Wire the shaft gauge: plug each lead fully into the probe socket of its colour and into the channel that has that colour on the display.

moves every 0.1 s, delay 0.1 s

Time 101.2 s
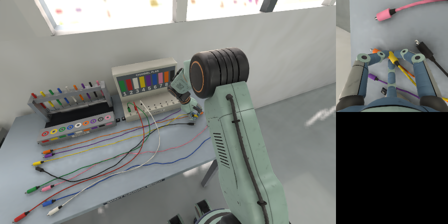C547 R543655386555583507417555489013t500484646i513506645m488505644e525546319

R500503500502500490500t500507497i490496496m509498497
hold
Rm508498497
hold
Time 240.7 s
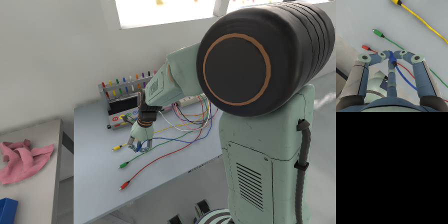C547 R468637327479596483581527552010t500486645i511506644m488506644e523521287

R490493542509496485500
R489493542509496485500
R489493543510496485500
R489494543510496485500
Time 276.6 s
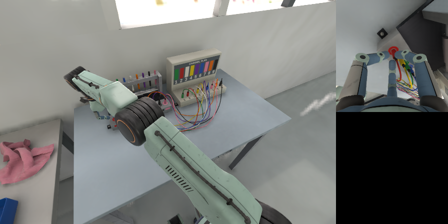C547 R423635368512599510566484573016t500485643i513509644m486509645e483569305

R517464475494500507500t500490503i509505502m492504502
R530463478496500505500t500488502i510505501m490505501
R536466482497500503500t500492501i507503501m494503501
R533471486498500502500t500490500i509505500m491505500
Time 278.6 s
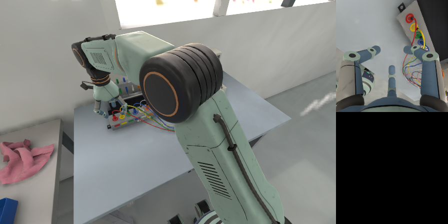C547 R442610352500600500567500574059t500462646i533519646m467519646e505533294

done
